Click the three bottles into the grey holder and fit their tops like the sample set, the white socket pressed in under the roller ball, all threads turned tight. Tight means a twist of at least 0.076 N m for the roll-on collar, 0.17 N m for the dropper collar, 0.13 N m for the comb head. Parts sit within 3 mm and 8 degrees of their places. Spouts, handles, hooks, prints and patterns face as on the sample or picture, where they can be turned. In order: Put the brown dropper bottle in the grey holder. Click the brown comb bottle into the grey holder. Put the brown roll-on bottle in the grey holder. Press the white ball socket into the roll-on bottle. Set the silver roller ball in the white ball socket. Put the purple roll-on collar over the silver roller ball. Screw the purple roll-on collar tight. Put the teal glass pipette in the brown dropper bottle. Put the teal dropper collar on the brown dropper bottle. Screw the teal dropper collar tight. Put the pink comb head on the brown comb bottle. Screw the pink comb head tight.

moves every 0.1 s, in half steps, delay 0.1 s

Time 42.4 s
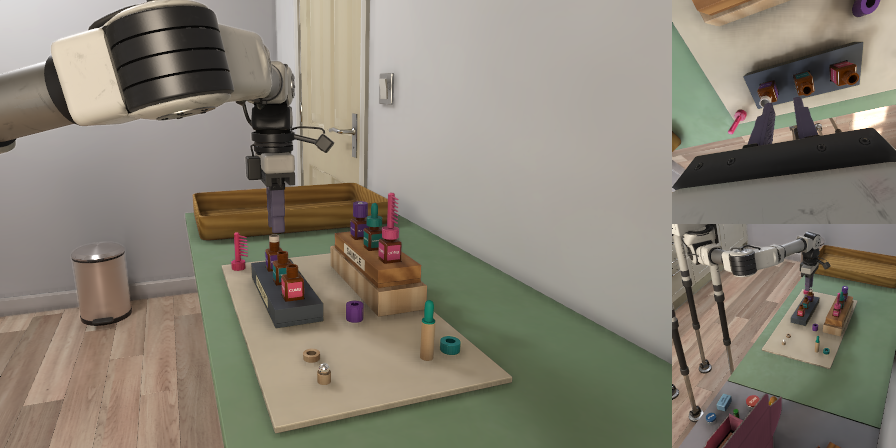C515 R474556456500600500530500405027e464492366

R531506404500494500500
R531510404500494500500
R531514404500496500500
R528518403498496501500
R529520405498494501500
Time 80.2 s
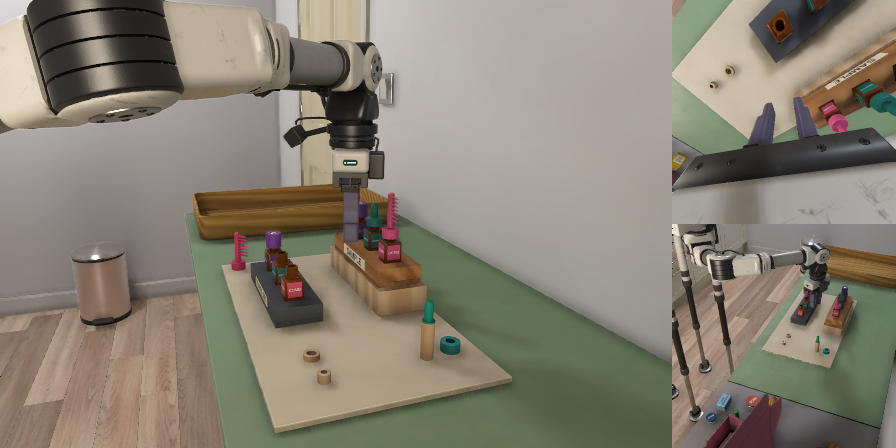C515 R507551426499600501502499600027e459492350

R569514423499454498500
R569520423499456498500
R567524425499456498500
R554532438500464500500
R536536458500476500500
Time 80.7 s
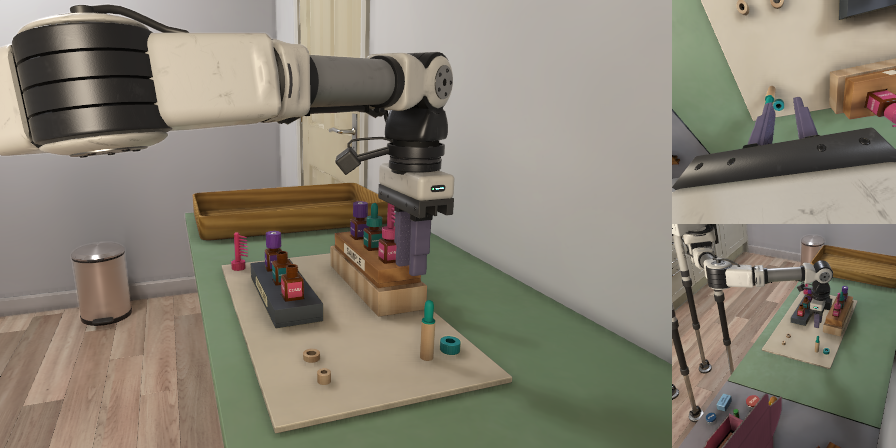C515 R525556406500600501462499592027e458498345

R521528478499486498500
R509512492499494498500
R502502499
hold
hold
R500514500
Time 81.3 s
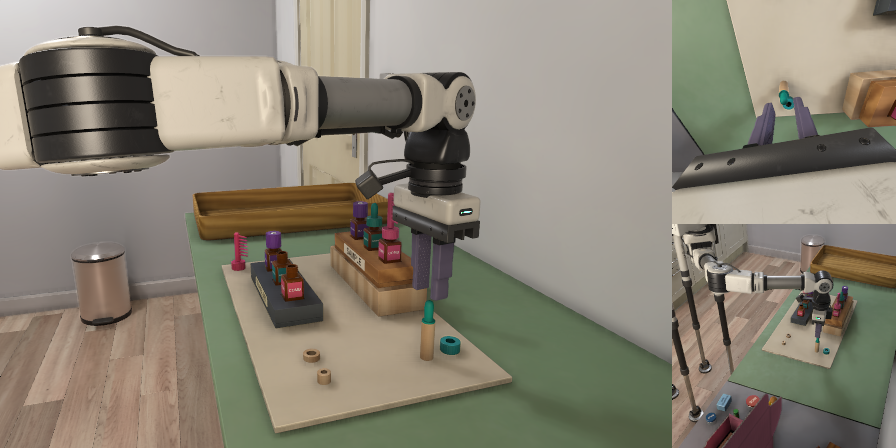C515 R529561402500600500453500589027e458501345

R501526502
R501526502
R498520501
R498522501
R500526500
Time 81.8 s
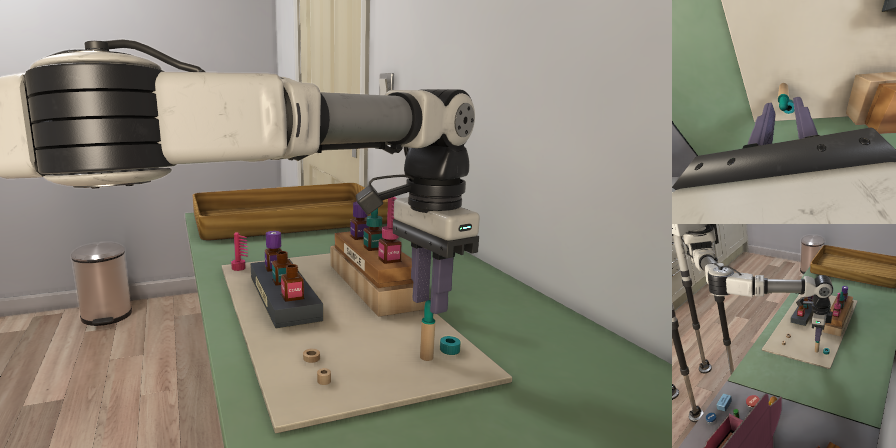C515 R529566402500600500454500589027e459504345

R500518500
hold
hold
R502500499500500500482
hold
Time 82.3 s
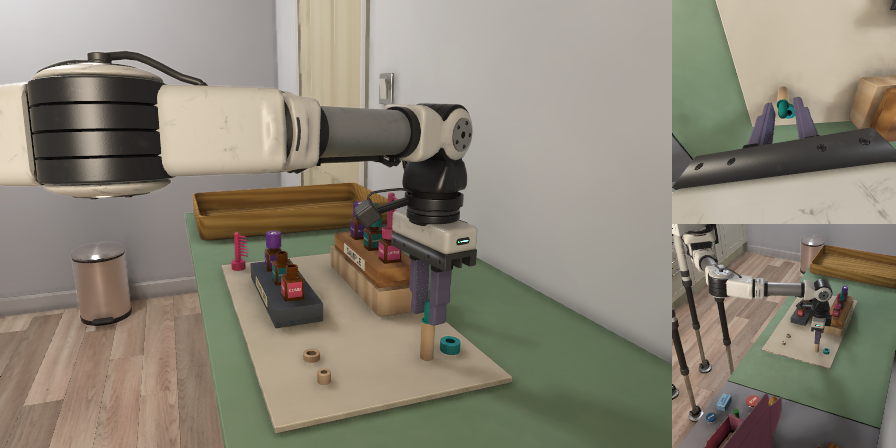C515 R529570402500600500454500589027e459505345

hold
hold
hold
hold
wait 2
R500474500
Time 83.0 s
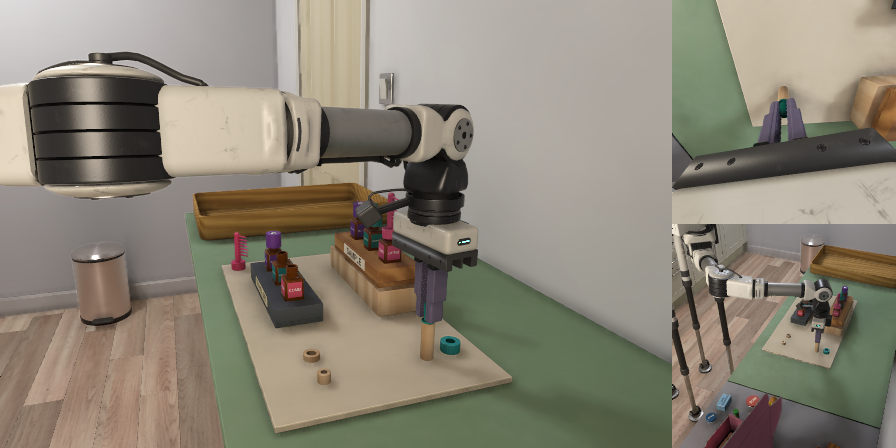C515 R529570402500600500454500589010e459505345

R500448500
R498428501
R497422502500498500500
R488432511500492500500
R474446523501482502500
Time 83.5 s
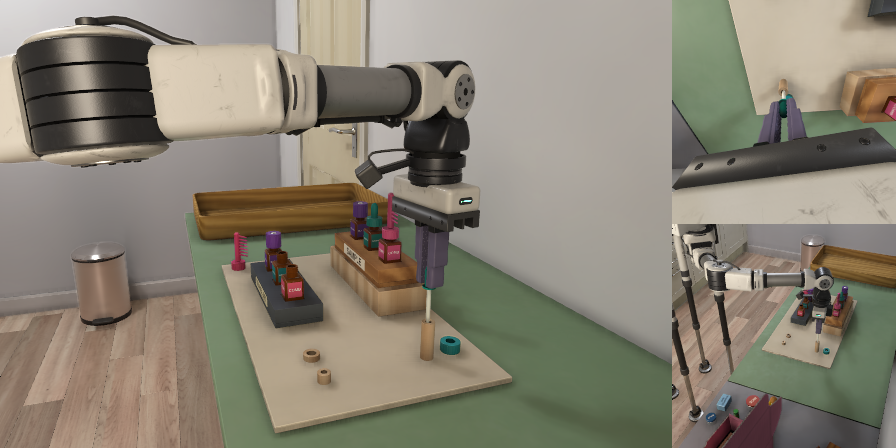C515 R529556402500600500453500588010e458498345

R456456542500468500500
R439462556500456500500
R431468565500450500500
R429476566500448500500
R427482567501448502500e505498511
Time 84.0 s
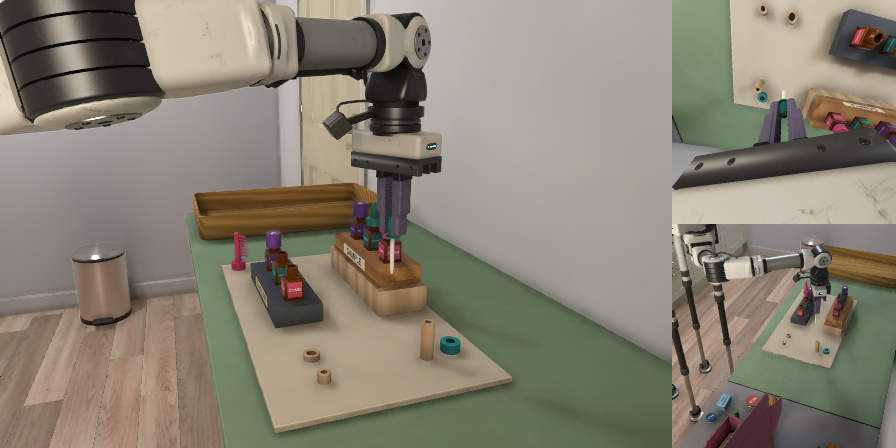C515 R516544414500600500428500569010e457492345

R427486567499448503500e509502516
R428488569500446500500
R427492570500446500500
R426498568501448502500
R426502568501448502500
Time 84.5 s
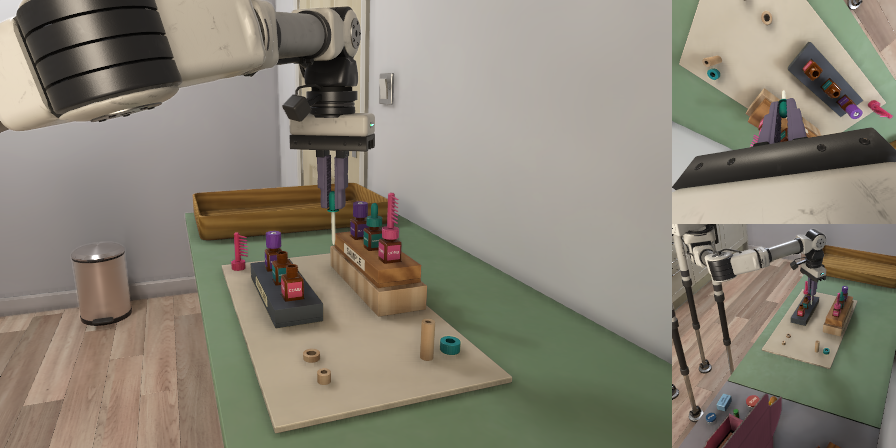C515 R496540432500600500403500525010e459491350

R427510567500448500500
R434518563500452500500
R451528546500464500500
R472530527501478502500
R488520511
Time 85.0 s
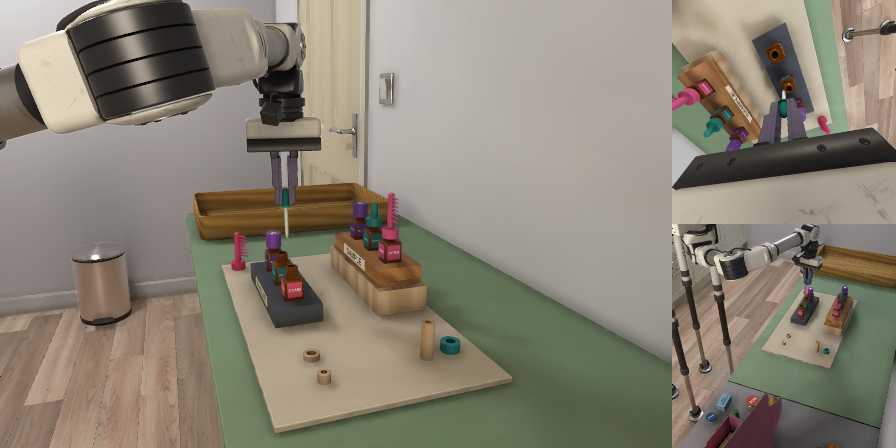C515 R478544449500600500402500481010e463493359

hold
hold
hold
R500500500
R500502500
R500512500
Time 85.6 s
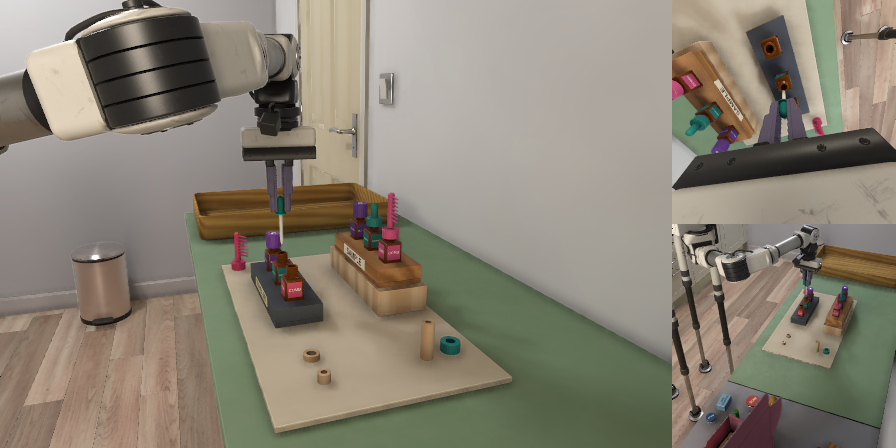C515 R477546450499600501403500477010e463495360

R500526500
R500546500
R500558500
R500554500
R500544500
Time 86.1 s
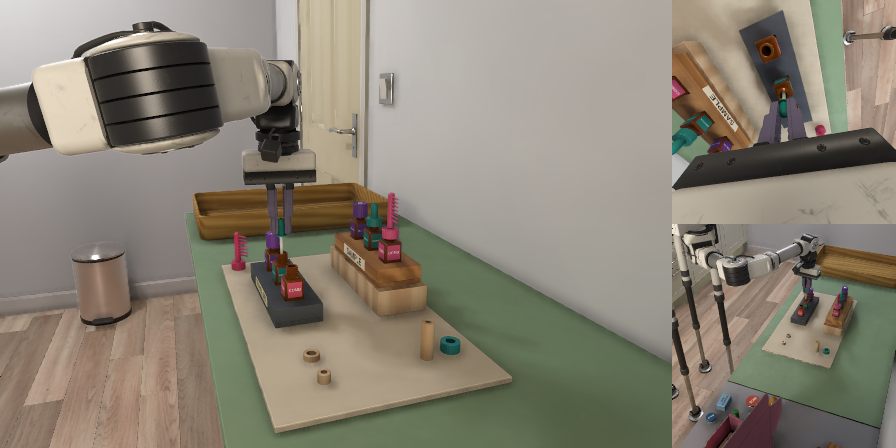C515 R477557450499600501403499477010e464499360

R500530500
R500518500500500500515
R500508500
hold
hold
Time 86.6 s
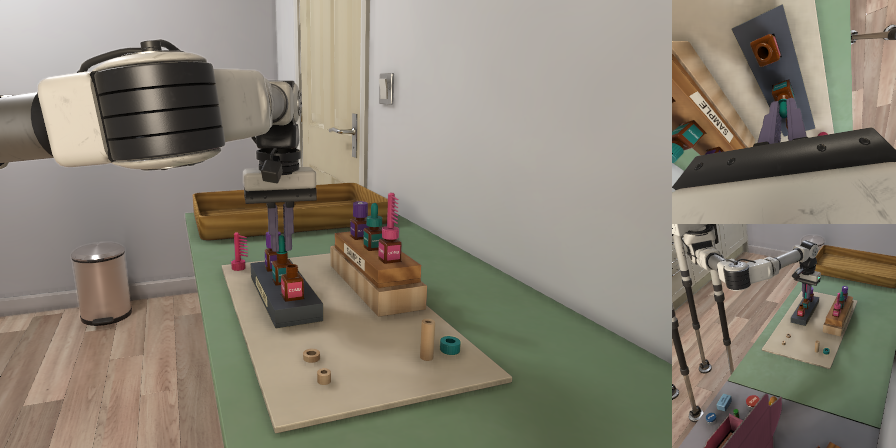C515 R477563450499600501403500477010e464502360

hold
hold
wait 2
R500474500
R503448498500498500514
R513444491500492500500
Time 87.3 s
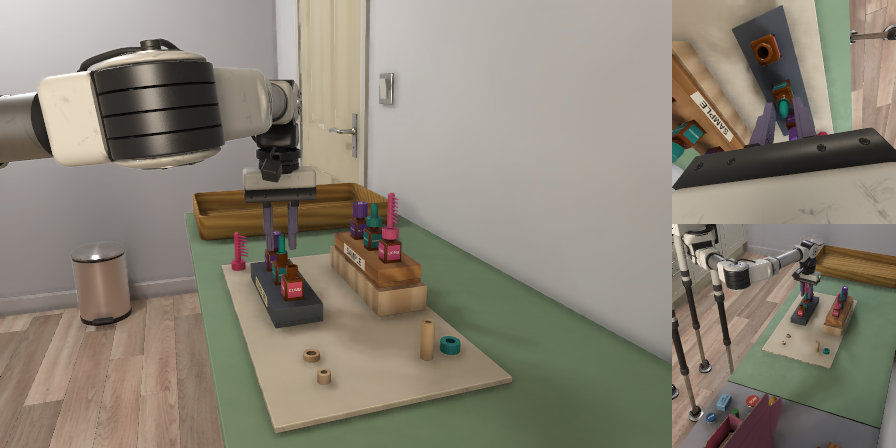C515 R477561450499600501403500477025e464501360

R530456480500484500500
R553468464500470500500
R571476448500458500500
R581486442500452500500
R584496439499450498500
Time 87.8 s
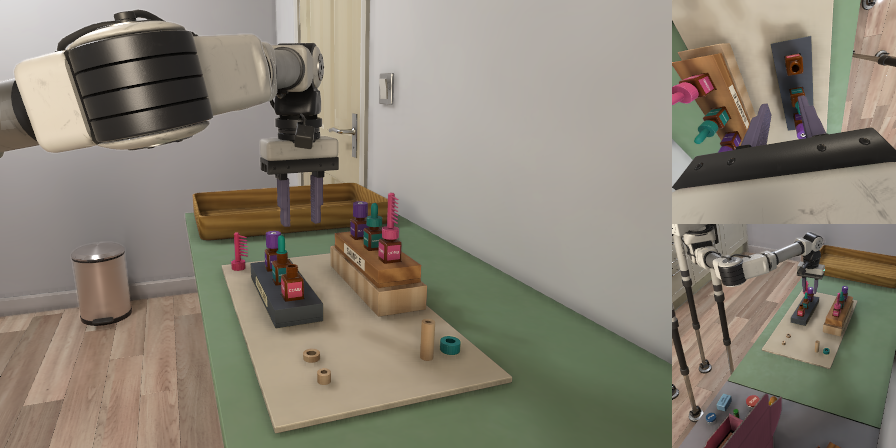C515 R487549442499600501410500457039e462498355

R584504439499448498500
R583510440500448500500
R583516440500450500500
R583522440499452498500
R579530443499452498500
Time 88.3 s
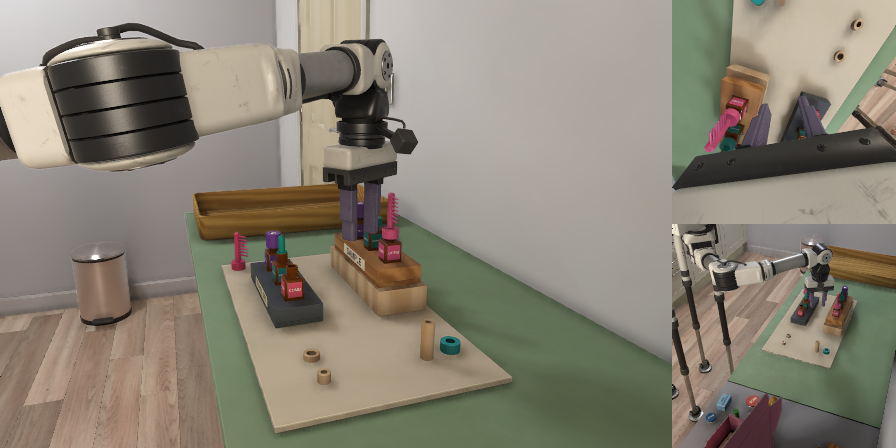C515 R510551426499600501439500421039e461501351

R578538444499452498500
R574546449499454498500
R569556452499458498500
R559570459500464500500
R546580468500472500500
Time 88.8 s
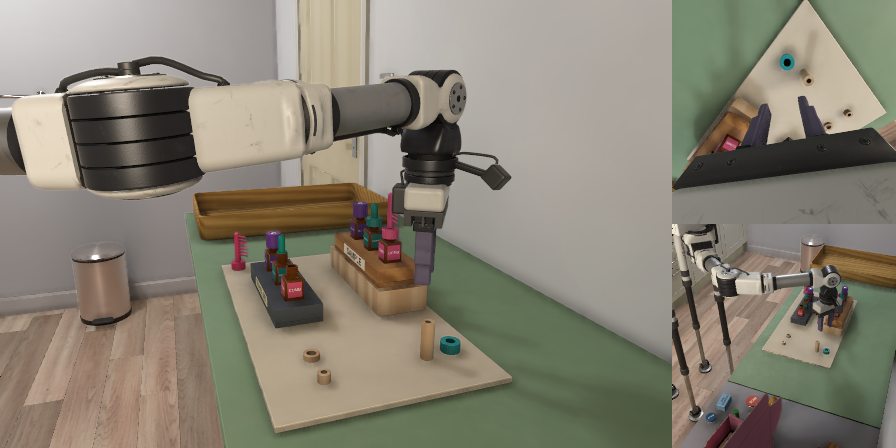C515 R531562412500600500478500403039e462508353

R528572481501484497500
R513554491501492497500
R503530498
hold
hold
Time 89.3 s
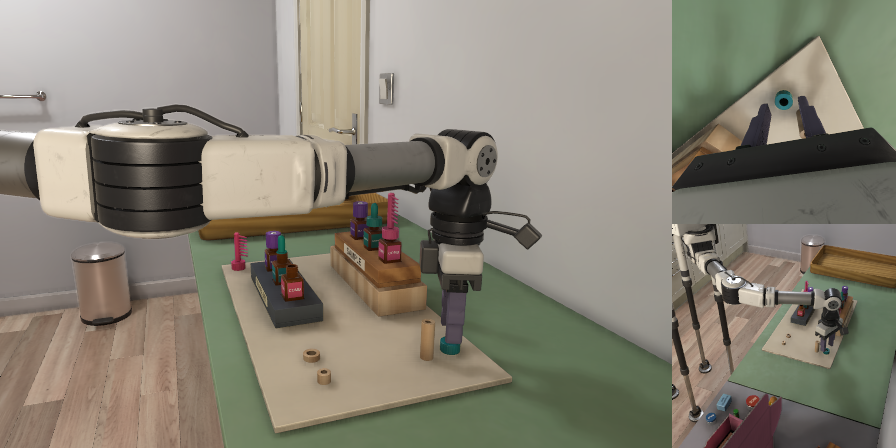C515 R538578407500600501492501400039e463516355

hold
R500512500
R500526500
R500528500
R500520500
